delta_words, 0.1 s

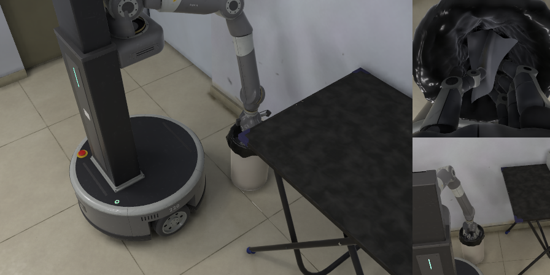R 157 1466 1434, -2 100 1, 35 1 -94, 0, tips 0 -1 173, 30 23 177, 0 21 178, -30 1 177. Camera 1720, -2 71 71, 100 2 0

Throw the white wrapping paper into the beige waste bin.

R down 13 tipaway 0t500502499i500501500m500497499r500500500
